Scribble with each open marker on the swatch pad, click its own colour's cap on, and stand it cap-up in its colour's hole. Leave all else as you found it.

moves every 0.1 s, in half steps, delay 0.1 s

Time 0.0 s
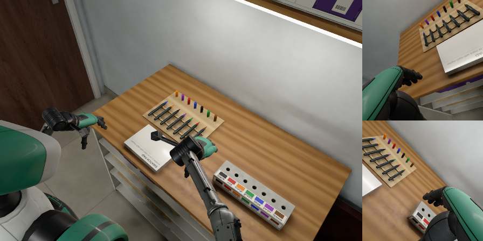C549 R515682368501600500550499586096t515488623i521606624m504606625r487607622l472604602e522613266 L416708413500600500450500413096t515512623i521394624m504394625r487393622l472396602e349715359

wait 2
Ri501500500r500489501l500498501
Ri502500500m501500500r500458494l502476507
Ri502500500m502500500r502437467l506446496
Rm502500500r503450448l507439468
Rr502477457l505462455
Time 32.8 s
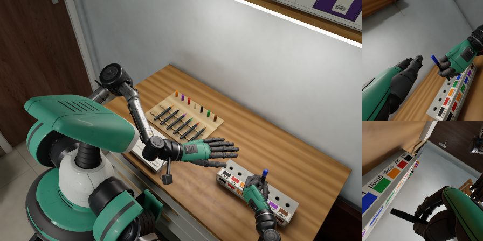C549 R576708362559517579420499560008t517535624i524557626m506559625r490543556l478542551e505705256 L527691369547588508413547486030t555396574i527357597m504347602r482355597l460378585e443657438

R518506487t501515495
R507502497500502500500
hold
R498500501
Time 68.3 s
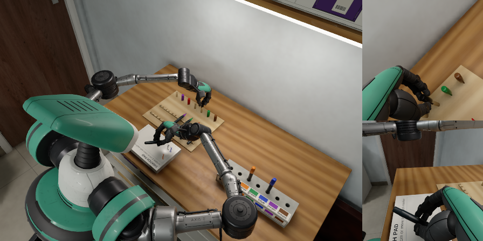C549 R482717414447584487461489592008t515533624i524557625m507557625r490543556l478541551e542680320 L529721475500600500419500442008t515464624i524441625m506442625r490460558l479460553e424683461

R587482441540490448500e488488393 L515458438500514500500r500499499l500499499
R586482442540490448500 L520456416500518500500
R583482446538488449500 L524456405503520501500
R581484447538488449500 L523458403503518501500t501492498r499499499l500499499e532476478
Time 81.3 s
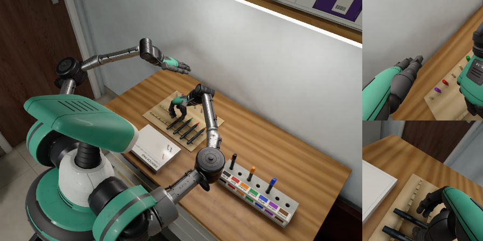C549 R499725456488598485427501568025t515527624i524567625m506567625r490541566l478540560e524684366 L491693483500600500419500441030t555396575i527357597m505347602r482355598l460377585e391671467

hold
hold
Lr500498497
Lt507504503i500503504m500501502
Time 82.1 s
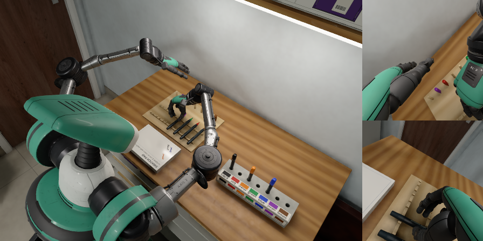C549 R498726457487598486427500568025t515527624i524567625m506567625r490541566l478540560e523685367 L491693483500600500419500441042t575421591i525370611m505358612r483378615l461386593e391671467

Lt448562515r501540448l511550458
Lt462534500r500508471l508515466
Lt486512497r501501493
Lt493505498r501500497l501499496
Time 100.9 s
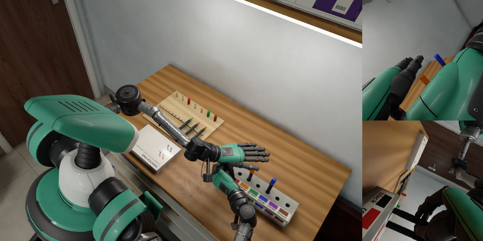C549 R546712380534524591407497536008t514533624i523556625m506557624r489543556l478541551e510699258 L559709378545589505411545490030t556396575i527357597m504347602r482355597l460378585e453678434

R533476485500506500500 L402452480499514498500e458472551
R549474473498508501500 L388464482500516500500e451480556
R556472460498510501500 L393466484500516500500e450478550
R557478447499510503500 L415476489501512502500
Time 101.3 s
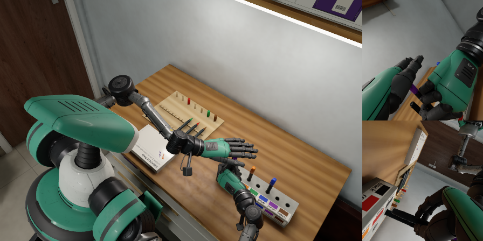C549 R552707377537525590408497539008t514534624i523556625m506557624r489543556l478541551e510699258 L542698375548588501412548497030t556396575i527357596m504347602r482355597l460378585e445672442

R553480438500510500500 L441480492501508502500
R548488433500512500500e476526491 L470492497
R543494431500512500500e474530492
R543502431500512500500
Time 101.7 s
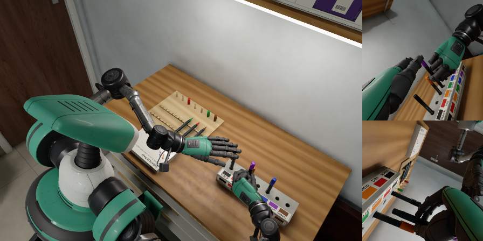C549 R563703365544525586411497546008t514534624i523556625m506557624r489543556l478541551e506701256 L529694373548588498412548503030t556396575i527357596m504347602r482355597l460378585e439670448

R546510434500514500500
R555518452500514500500t503517495i499492497m500495499
R565522474500512500500
R573522501501512497500
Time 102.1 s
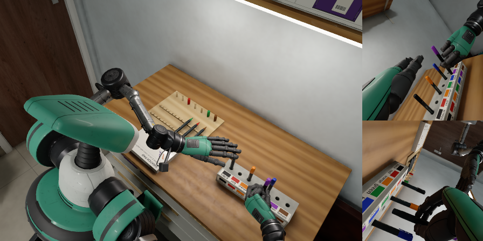C549 R573705351551525582416496554008t515534624i523556625m506557624r489543556l478541551e503704254 L529694373548588498412548503030t556396575i527357596m504347602r482355597l460378585e439670448

R574520521499510498500
R560514525500508500500
R541508523
R521504512
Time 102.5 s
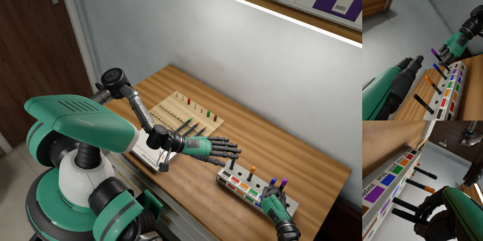C549 R588709354557525579419496559008t515534625i523557625m507558625r489543556l478541551e511700259 L529694373548588498412548503030t556396575i527357596m504347602r482355597l460378585e439670448

Rm499493497
hold
hold
R500504500501502502500 L496484515498496505500
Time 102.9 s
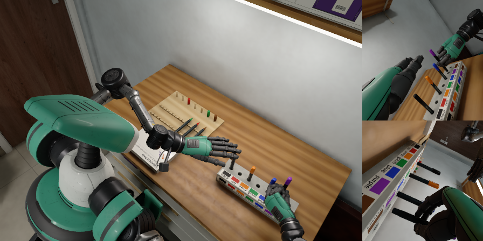C549 R591710355557524578420496560008t515534625i523557625m506558625r489543556l478541551e514698260 L529694373548588498412548503030t556396575i527357596m504347602r482355597l460378585e439670448

R501510502502502504500 L492466535496488511500
R500514500504500503500 L487448557495482513500
R500516500 L482438570495478518500
R498518501 L478434581495476518500e461462516
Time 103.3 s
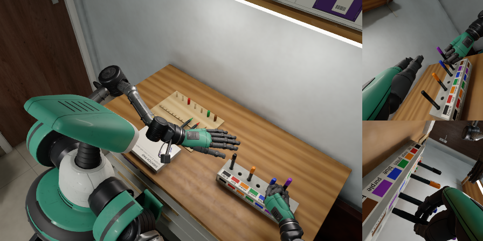C549 R591712355557524578420494560008t515534625i523557625m506558625r489543556l478541551e514699260 L527689380542591500409542496030t556396575i527357597m504347602r482355597l460378585e437667450

R498518501e501506502 L477434584495478518500
R500522500 L475438583497480517500
R500530500 L477446577498482514500
R500530500 L481454564498486510500
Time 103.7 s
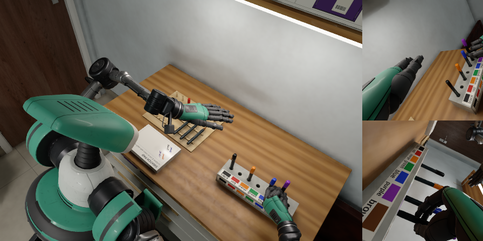C549 R591716355557524578420494560008t515534625i523556625m506558625r489543556l478541551e514699260 L522676397530595502407530480030t556396575i527357597m504347602r482355597l460378585e429660453

R499528498t503512496i499494498m500495498 L487466544499492507500
R500516500t501504499i500498499m500498499 L493482523500496504500
R500506500t500499500i500501500m500501500
Ri500501500
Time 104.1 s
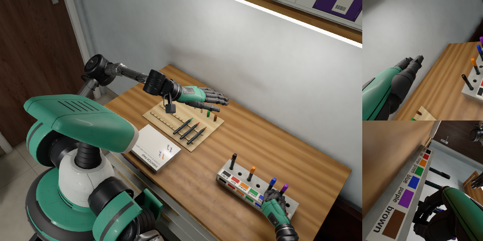C549 R591721355557524578420494560009t515533625i524557625m507558625r489543556l478541551e514700261 L519668407525597502407524473030t556396575i527357596m504347602r482355597l460378585e425658454

Rt500499500i500502500m500502500
Rt500498500i500502500m500503500
Rt500495500i500506500m500505500r500499501l500499501
Rt500496500r500500503
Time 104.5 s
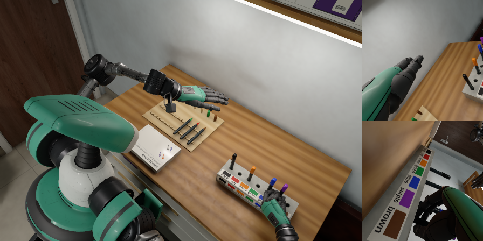C549 R591721355557524578420494560013t515532625i524559625m507560625r489543556l478541551e514700261 L519668407524597502407524473030t556396575i527357596m504347602r482355597l460378585e425658454

Rt500498500m500503500r500498506l500499504
Rr500499503l501499503
Rt500501500r501497504l501499506
Rr501498504
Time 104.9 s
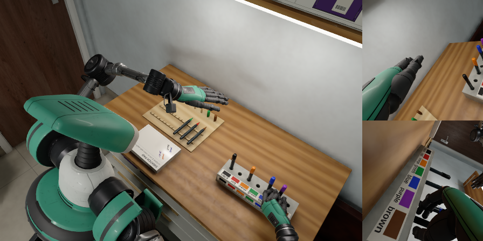C549 R591721355557524578420494560021t515528625i524564626m507564625r490541561l478540554e514700261 L519669407524597503407524473030t556396575i527357596m504347602r482355597l460378585e425658454

R497498499
R487496486r500500502l501500502
R474492472498500501500t500498500i500502500m500502500
R458486462495500504500m500502500r499501501
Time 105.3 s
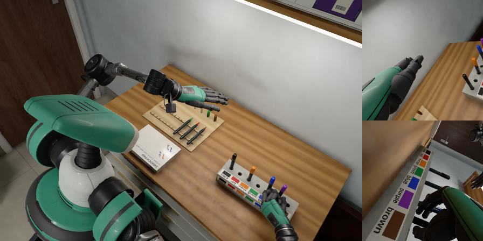C549 R590721355557524578420494560021t515529625i524564626m507565625r491539565l478539558e513700260 L519669407524597502407524473030t556396575i527357596m504347602r482355597l460378585e425658454

R441480464491500509500i500502500e443532473
R415482483482502517500e438524472
R392486506474502525500
R383496533470502530500
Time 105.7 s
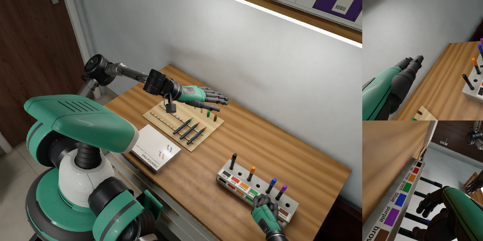C549 R578718348556533576421493561025t515527625i524567626m507566625r490540566l479539559e501706254 L519669407524597502407524473030t556396575i527357596m504347602r482355597l460378585e425658454

R387504555470502530500
R394510572470502530500
R401512582470502530500
R407512590470502530500
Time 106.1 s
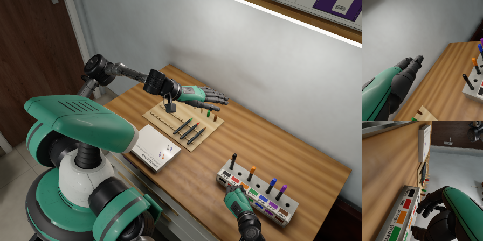C549 R554720357548560564424491565025t515527625i524567626m507566625r490540566l479539559e497699250 L519668407524597503407524473030t556396575i527357596m504347602r482355597l460378585e425658454

R412512594470502530500
R418510598471502527500
R423508604472502526500
R429508608472502526500
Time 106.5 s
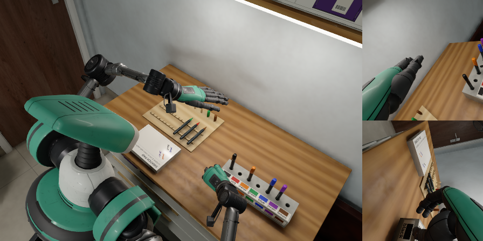C549 R535723376535580548427491568025t515527625i524567626m507566625r490540566l479539559e514689259 L519669407524597503407524473030t556396575i527357596m504347602r482355597l460378585e426658454

R434506613472500524500
R442504616472500524500e588468651
R445504618473500523500e567466658
R452502620473500522500e546468664
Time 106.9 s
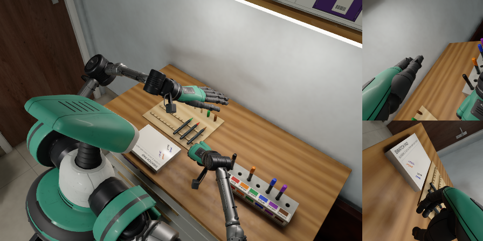C549 R521725399519593530429492570025t515527625i524567626m507566625r490540566l479539559e536683287 L519669407524597503407524473030t556396575i527357596m504347602r482355597l460378585e425658454

R457502624472498520500e526478669
R465496627474498519500e505484670
R470496629474498519500e485492666
R479496625475498518500e467500661
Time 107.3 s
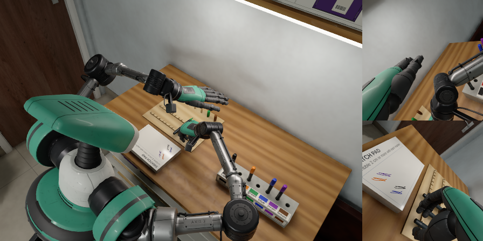C549 R511726424505599510429496570025t515527625i524567626m507566625r490540566l479539559e542678322 L519669407524597503407524473030t556396575i527357596m504347602r482355597l460378585e425658454

R486496617477496517500e451508649
R493500589480498514500
R498504561484498512500
R503504530
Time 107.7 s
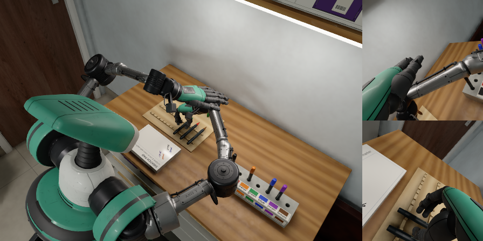C549 R506726447492599492427500568025t515527625i524567626m507566625r490540566l479539559e533679353 L519668407524597503407524473030t556396575i527357596m504347602r482355597l460378585e425658454

hold
hold
hold
hold
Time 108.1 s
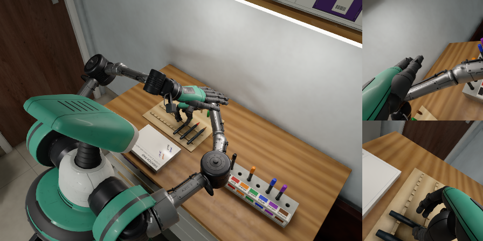C549 R506726450489599489427500568025t515527625i524567626m507566625r490540566l479539559e529681358 L519669407524597503407524473030t556396575i527357596m504347602r482355597l460378585e425658454

hold
hold
R502498499 L500500500
R502498499498500501500
hold
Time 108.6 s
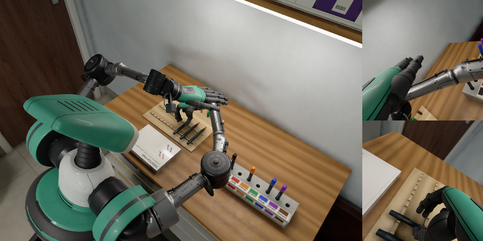C549 R506726450489599489427500568025t515527625i524567626m507566625r490540566l479539559e529681358 L519669407524597502407524473030t556396575i527357596m504347602r482355597l460378585e425658454

hold
Li500500501
Lt510507504i499505506m500502502r500502502
Lt522532520i499513513m501513511r501521515l500508507
